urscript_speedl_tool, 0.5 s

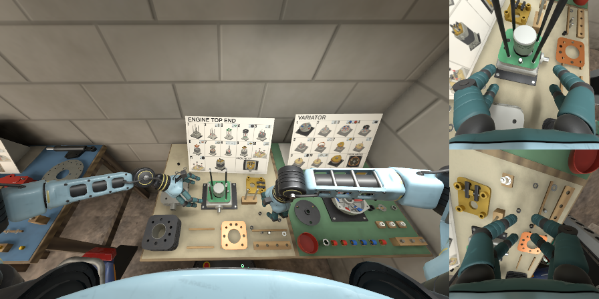R 177 584 179, 1 100 1, 28 0 -96, 21, tips 18 -18 131, 19 19 131, -19 19 131, -19 -18 131. L -122 607 255, 68 72 9, 21 -8 -98, 88, tips 19 53 131, 19 -52 131, -19 -53 131, -19 53 131. Base. Head 0 52. Camera 1526, 0 78 62, 100 0 0

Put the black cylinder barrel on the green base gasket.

speedl(in_tool([-0.096, 0.079, 0.127, 0.00, 0.02, -0.38]), a=5) # right
rq_move(207) # right
set_thumb([0.000, 0.000, 0.000]) # right
set_index([0.000, 0.000, 0.000]) # right
set_middle([0.000, 0.000, 0.000]) # right
set_ring([0.000, 0.000, 0.000]) # right
speedl(in_tool([-0.079, 0.087, -0.064, 0.47, -0.45, -0.99]), a=5) # left
rq_move(114) # left
set_thumb([0.000, -0.020, 0.000]) # left
set_index([0.000, 0.024, 0.000]) # left
set_middle([0.000, 0.028, 0.000]) # left
set_ring([0.000, -0.027, 0.000]) # left
set_base([0.000, 0.000, 0.000])
set_head([0.00, 0.00])
